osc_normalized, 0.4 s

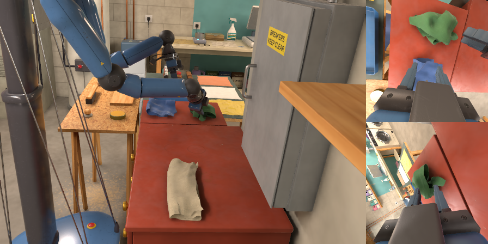R 620 114 989, 33 70 -63, -27 -57 -77, 35. L 503 249 1052, 24 -14 -96, -2 -99 14, 49. Base. Camera 418 -1292 1530, 8 91 -40, 100 -6 6

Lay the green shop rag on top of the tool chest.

[0.043, 0.101, -0.103, 0.046, -0.028, -0.055, 0.25, 0.000, 0.000, 0.000, 0.000, 0.000, 0.000, -0.05, 0.000, 0.000, 0.000]
